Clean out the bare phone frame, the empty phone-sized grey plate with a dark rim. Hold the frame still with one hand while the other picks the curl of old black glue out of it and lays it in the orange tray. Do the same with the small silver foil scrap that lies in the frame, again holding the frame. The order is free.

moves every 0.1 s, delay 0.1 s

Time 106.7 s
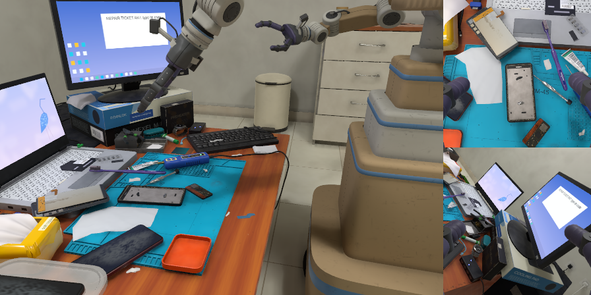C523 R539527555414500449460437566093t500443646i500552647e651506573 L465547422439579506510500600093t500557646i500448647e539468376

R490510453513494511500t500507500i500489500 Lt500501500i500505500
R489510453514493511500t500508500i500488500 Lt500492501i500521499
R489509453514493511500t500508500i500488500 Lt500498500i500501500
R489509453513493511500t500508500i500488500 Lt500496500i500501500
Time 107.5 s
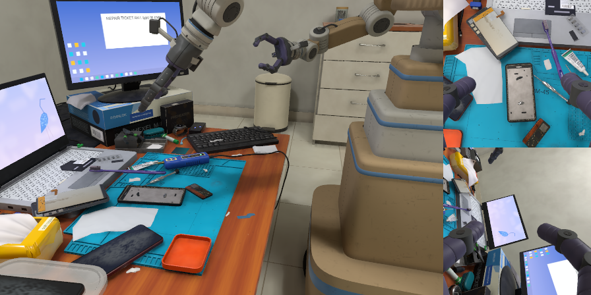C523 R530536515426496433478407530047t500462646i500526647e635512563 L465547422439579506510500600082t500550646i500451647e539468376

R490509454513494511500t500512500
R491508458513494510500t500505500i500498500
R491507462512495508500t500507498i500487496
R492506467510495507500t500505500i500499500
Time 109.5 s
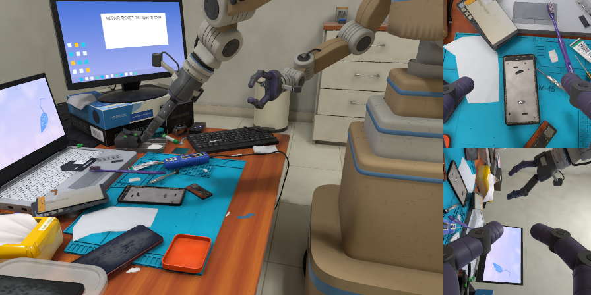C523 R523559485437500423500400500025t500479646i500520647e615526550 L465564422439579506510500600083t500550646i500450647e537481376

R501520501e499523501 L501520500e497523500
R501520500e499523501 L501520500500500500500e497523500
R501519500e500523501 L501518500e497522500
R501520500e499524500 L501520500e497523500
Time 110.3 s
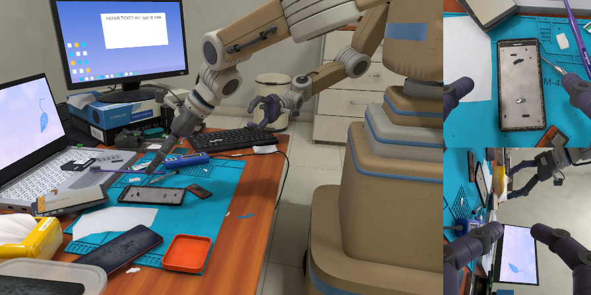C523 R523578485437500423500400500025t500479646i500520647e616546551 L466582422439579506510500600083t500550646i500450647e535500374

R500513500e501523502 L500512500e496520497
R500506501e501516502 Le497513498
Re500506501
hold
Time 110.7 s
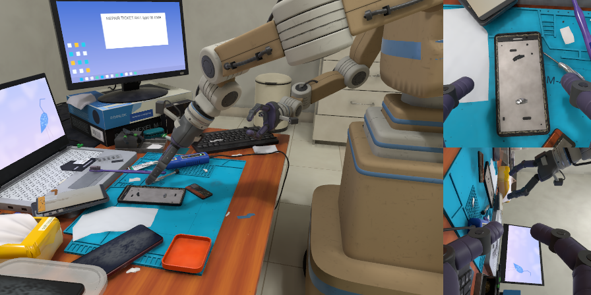C523 R522583486436500423500400500025t500479646i500520647e617556552 L465586422439579506510500600083t500550646i500450647e534507373

hold
hold
hold
L500506500
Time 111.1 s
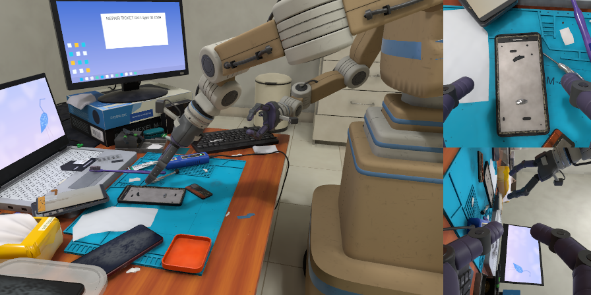C523 R523583486437500423500400500025t500479646i500520647e617556552 L465586422439579506510500600083t500550646i500450647e534507373

L499513501
L498519501500499501500
L498521501
L498520500
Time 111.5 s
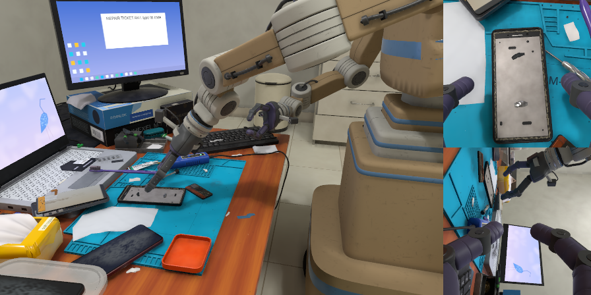C523 R523583486437500423500400500025t500479646i500520647e617556552 L464592422439579506509500600083t500550646i500450647e534510375

L499516501
L499513500500499500500
L499509501
L500505500
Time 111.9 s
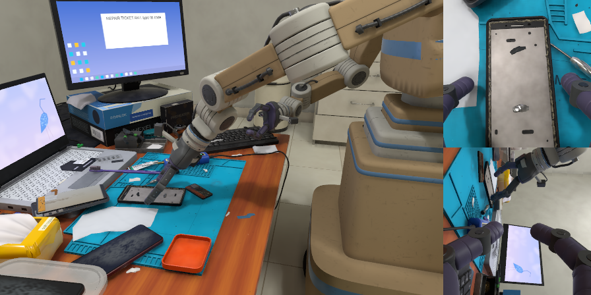C523 R523583486437500423500400500025t500479646i500520647e617556552 L463600422439579505508500600083t500550646i500450647e534514378

hold
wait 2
L501497500
L501496500
L501496500
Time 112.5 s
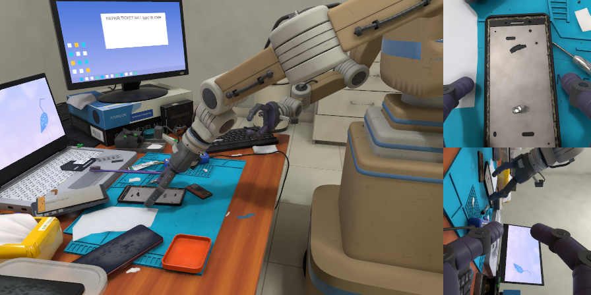C523 R523583486437500423500400500025t500479646i500520647e617556552 L463601422439579505508500600083t500550646i500450647e534515379

hold
hold
Lt500493500i500505500
hold
hold
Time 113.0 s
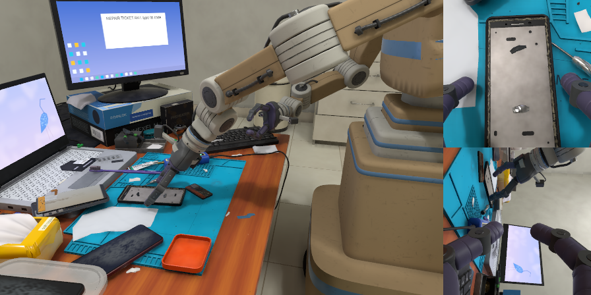C523 R523583486437500423500400500025t500479646i500520647e617556552 L463601422439579505508500600082t500549646i500451647e534515379

Lt500499500i500505500
Li500505500
Li500505500
Lt500496500i500505500
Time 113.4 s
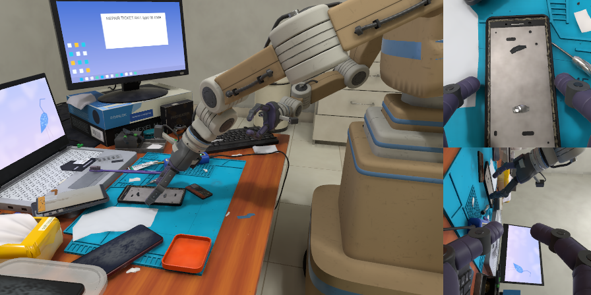C523 R523583486437500423500400500025t500479646i500520647e617556552 L463601422439579505508500600071t500544646i500457647e534515379

Li500505500
Lt500495500i500505500
Lt500495500i500505500
Lt500495500i500505500
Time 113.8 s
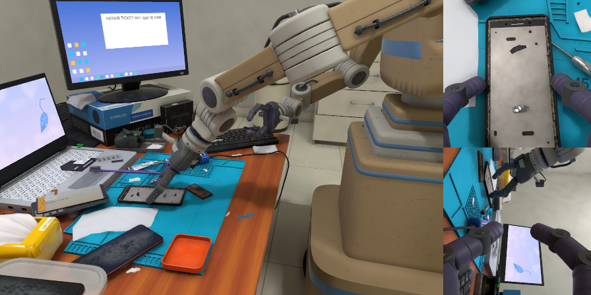C523 R523583486437500423500400500025t500479646i500520647e617556552 L463601422439579505508500600063t500541646i500462647e534515379

Lt500495500i500505500
Lt500495500i500505500
Lt500495500i500501500
Lt500495499i500507499
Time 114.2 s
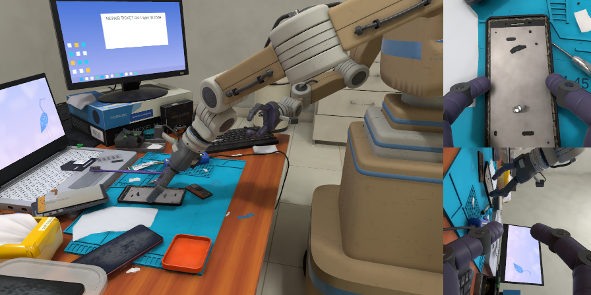C523 R523583486437500423500400500025t500479646i500520647e617556552 L463601422439579505508500600052t500535646i500466647e534515379

Lt500487497i500520495
Lt500479494i500532490
Lt500476493i500535488
hold
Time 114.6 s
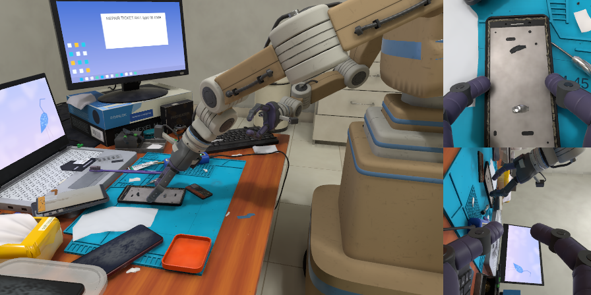C523 R523583486437500423500400500025t500479646i500520647e617556552 L463601422439579505508500600052t500535646i500466647e534515379

hold
hold
L501497499
L501496499
L500495498
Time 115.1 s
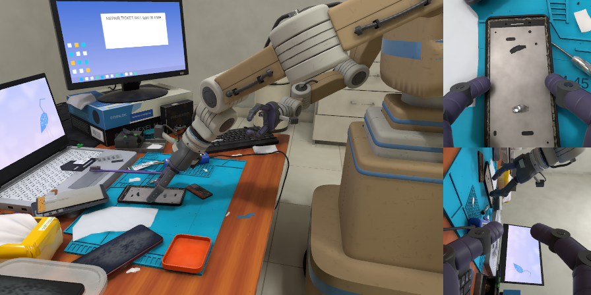C523 R523583486437500423500400500025t500479646i500520647e617556552 L463601422439579505508500600052t500535646i500466647e534515379

L500493498
L501491499
L501487500
L501482500
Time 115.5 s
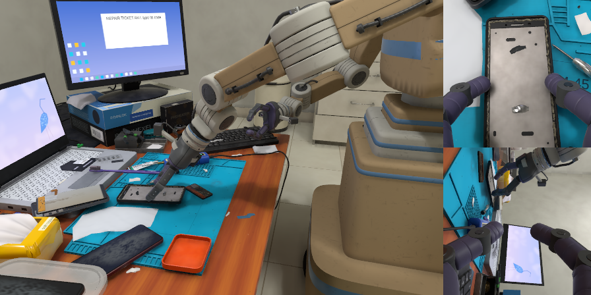C523 R523583486437500423500400500025t500479646i500520647e617556552 L463599422439579505508500600052t500535646i500466647e534514377

L501474501
L504470503500501500500
L512472512500505500500
L522476522500510500500
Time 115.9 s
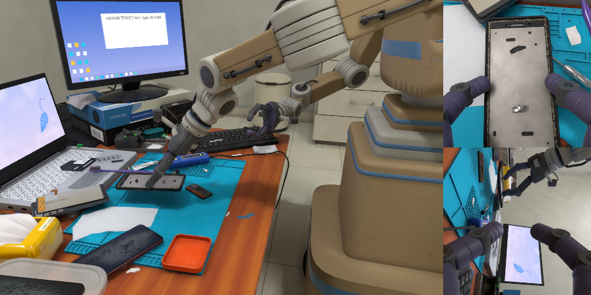C523 R523583486437500423500400500025t500479646i500520647e617556552 L464589422439579505508500600052t500535646i500466647e534509374

L528480530500513500500
L532483533500514500500
L534487534500514500500
L536489533500515500500
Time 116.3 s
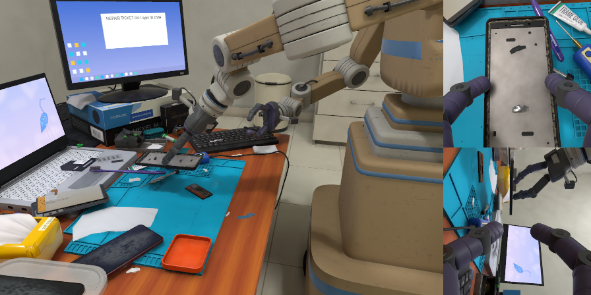C523 R523583486437500423500400500025t500479646i500520647e617556552 L473582432440578514522500597052t500535646i500466647e533505372

L537492530500514500500
L539494528500514500500
L537497524500512499500
L535499521500511499500
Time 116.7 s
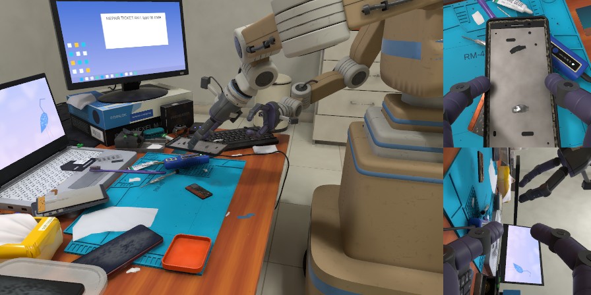C523 R523583486437500423500400500025t500479646i500520647e617556552 L490578446444578527544500590052t500535646i500466647e533505373

L532499519500510500500
L528499516500509500500
L524498514500507500500
L521498512500506500500
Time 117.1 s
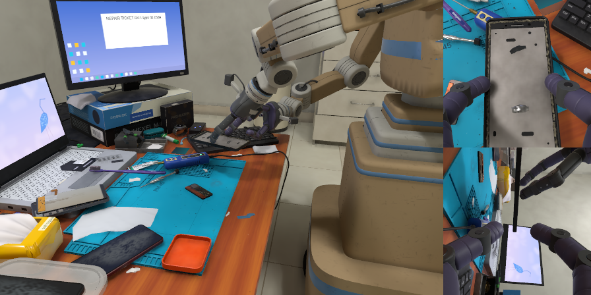C523 R523583486437500423500400500025t500479646i500520647e617556552 L503578455449578535557500582052t500535646i500466647e532507376

L518498510500506500500
L514498508500505500500
L508498505
hold
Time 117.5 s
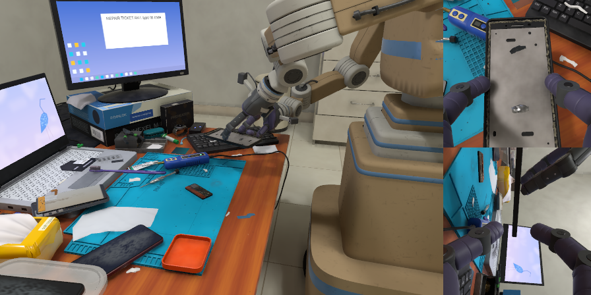C523 R523583486437500423500400500025t500479646i500520647e617556552 L511578459452578539563500577052t500535646i500466647e532508378

hold
hold
R495498493
R489498487 L501498499501500501500
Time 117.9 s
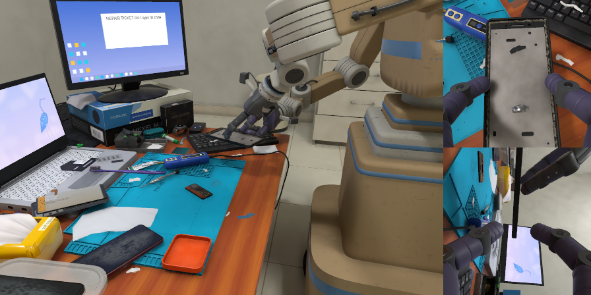C523 R523583486437500423500400500025t500479646i500520647e617556552 L511578460452578539564500577052t500535646i500466647e532508379

R484498481
R481499478 L501499499501500501500
R482498478 L501499500501500501500
R486498481 L502499500501500501500
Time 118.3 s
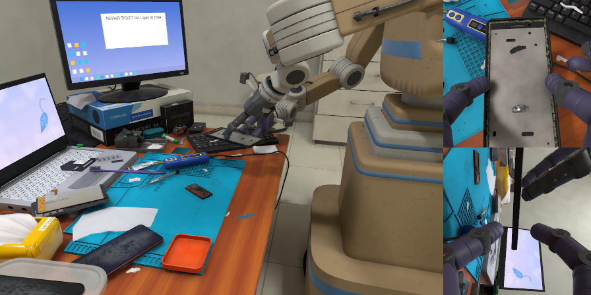C523 R517583480437500423500400500025t500479646i500520647e609555546 L511578459451578540564500577052t500535646i500466647e532508378

R489498486
R492499490
R496498494
hold
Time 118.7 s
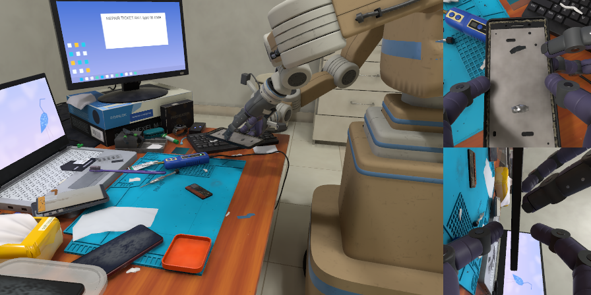C523 R511583472437500423500400500025t500479646i500520647e603553541 L511578459451577541564500577052t500535646i500466647e533509377

hold
hold
hold
hold
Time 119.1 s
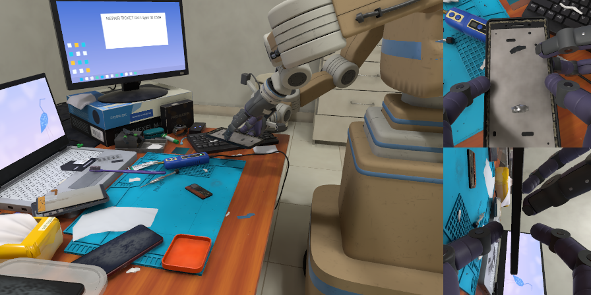C523 R510583471437500423500400500025t500479646i500520647e603553540 L512578459451577541564500577052t500535646i500466647e533509377

R501497501 L500497501
hold
hold
hold
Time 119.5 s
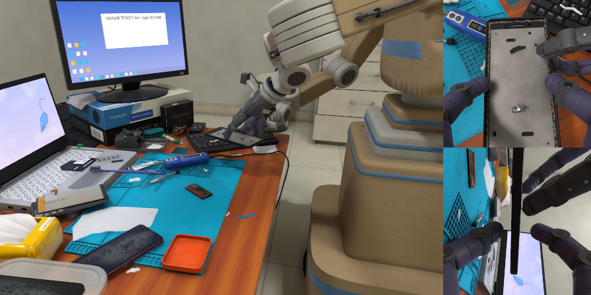C523 R510582471437500423500400500025t500479646i500520647e603553541 L511578459451577541564500577052t500535646i500466647e533509377

Rt500505500i500495500
hold
Rt500506500i500495500
Rt500506500i500495500
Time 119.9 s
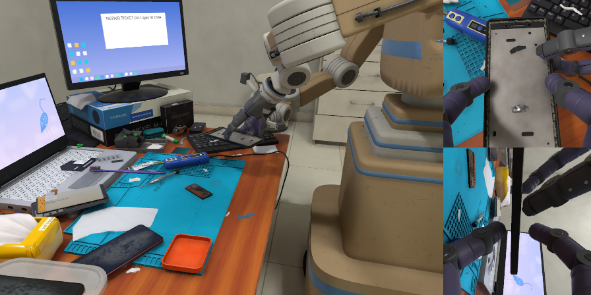C523 R510582471437500423500400500019t500482646i500518647e603553541 L511578459451577541564500577052t500535646i500466647e533509377

Rt500505500i500495500
Rt500505500i500495500
Rt500506500i500495500
Rt500501500i500495500
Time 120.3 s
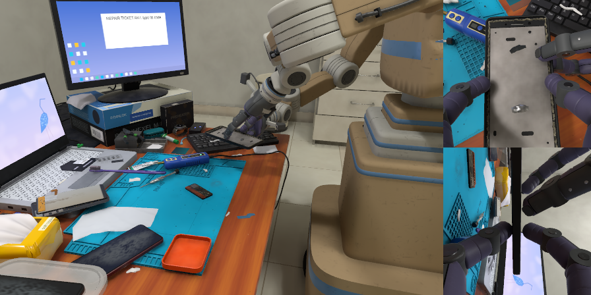C523 R510582471437500423500400500009t500488646i500513647e603553541 L511578459451577541564500577052t500535646i500466647e533509377

Ri500495500
Rt500502499i500499499
Rt500514494i500485492
Rt500524488i500472483
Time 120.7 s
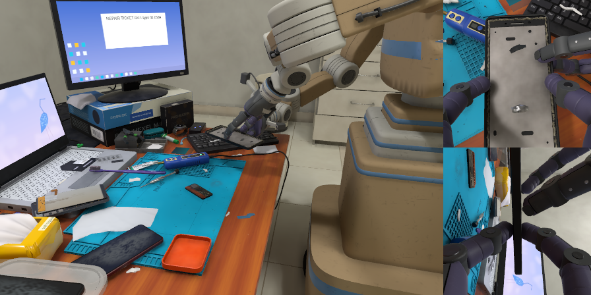C523 R510582471437500423500400500003t500489647i500508647e603553541 L511578459451577541564500577052t500535646i500466647e533509377

Rt500529482i500463473
Rt500527483
Ri500463474
Rt500526484
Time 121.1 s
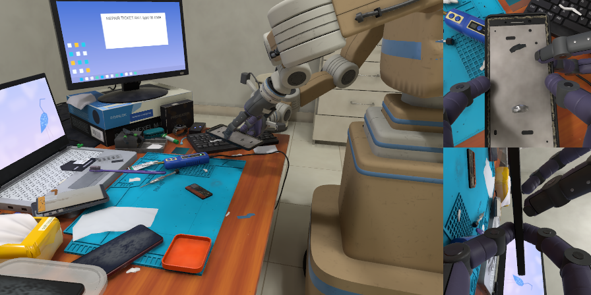C523 R510583471437500423500400500000t500493645i500507645e603553541 L511578459451577541564500577052t500535646i500466647e533509377

hold
hold
Lt500482495i500530492
Lt500494502i500515499
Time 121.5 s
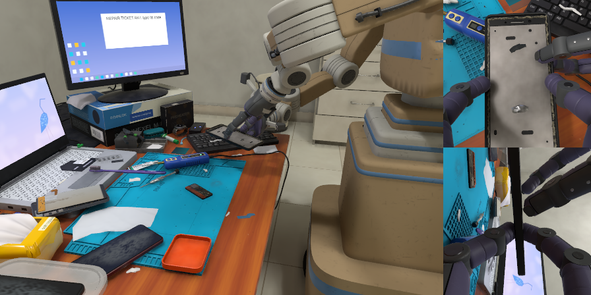C523 R510582471437500423500400500000t500493645i500507645e603553541 L511578459451577541564500577052t500535646i500466647e533509377

Lt500516505i500491504
Lt500531502i500467501
L501499501t500537497i500458498
hold
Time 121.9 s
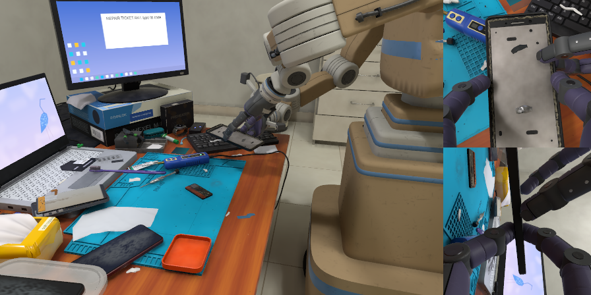C523 R510583472437500423500400500000t500493645i500507645e603553541 L511578459451577541564500577072t500548651i500459651e533509377

Lt500512497
hold
hold
Lt500501500
